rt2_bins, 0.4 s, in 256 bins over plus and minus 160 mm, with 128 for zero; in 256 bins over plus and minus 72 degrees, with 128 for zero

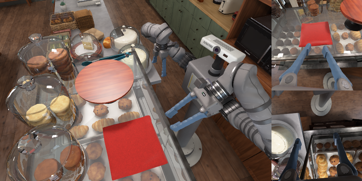R 314 -171 1306, 0 0 -100, 0 100 0, 124. L 499 276 1504, 77 -5 -64, -23 -95 -20, 45. Camera 706 487 2018, -20 -59 -78, -93 36 -3

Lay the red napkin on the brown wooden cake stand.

0 128 128 128 128 128 128 0 163 156 125 115 113 185 163
